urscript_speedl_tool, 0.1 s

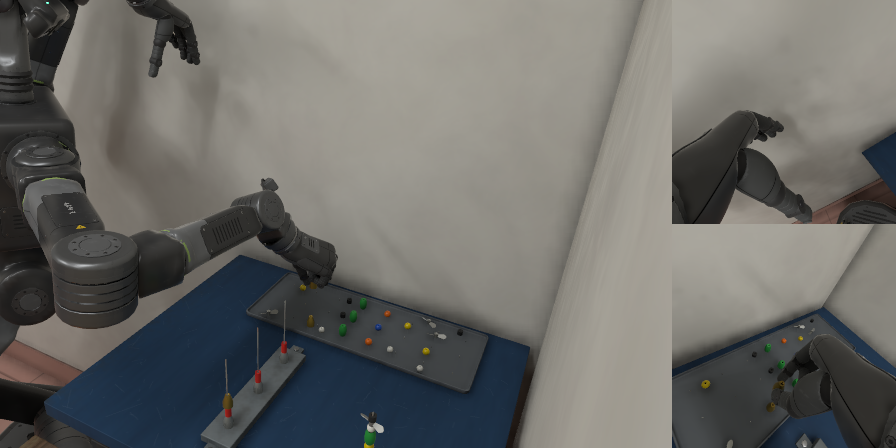R -9 584 899, -2 95 31, 100 -1 10, 2, tips 15 35 124, 16 60 125, 7 45 64, -10 42 57, -22 41 52. L -301 224 1084, -5 99 9, -44 6 -90, 96, tips 15 12 123, 21 -106 124, 4 -106 125, -13 -107 122, -28 -104 102. Base. Camera 693, 3 45 89, 100 -6 0

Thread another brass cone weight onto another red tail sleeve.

speedl(in_tool([-0.129, -0.085, -0.181, 0.07, -0.02, -0.10]), a=5) # right
rq_move(255) # right
set_thumb([0.000, 0.000, 0.000]) # right
set_index([0.000, 0.000, 0.000]) # right
set_middle([0.000, 0.000, 0.000]) # right
set_ring([0.000, 0.000, 0.000]) # right
set_little([0.000, 0.000, 0.000]) # right
speedl(in_tool([-0.004, 0.002, -0.001, 0.00, 0.00, 0.00]), a=5) # left
rq_move(0) # left
set_thumb([0.000, 0.000, 0.000]) # left
set_index([0.000, 0.000, 0.000]) # left
set_middle([0.000, 0.000, 0.000]) # left
set_ring([0.000, 0.000, 0.000]) # left
set_little([0.000, 0.000, 0.000]) # left
set_base([0.000, 0.000, 0.00])
